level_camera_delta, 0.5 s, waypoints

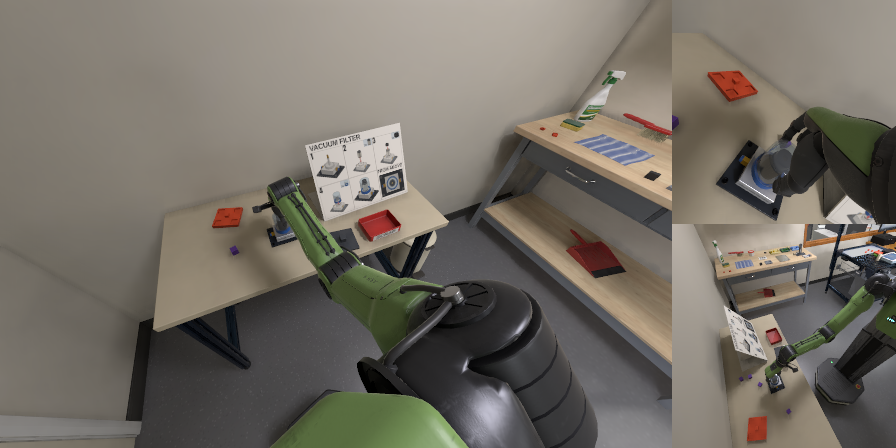R -202 602 573, 0 100 0, -42 0 91, 32, tips 8 14 125, 22 77 126, 6 45 70, -10 41 63. Head -38 48. Camera 1544, 0 74 67, 100 0 0

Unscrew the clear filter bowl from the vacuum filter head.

R500500500500500500488t485507500i515493500m500500499r500500500 E501500
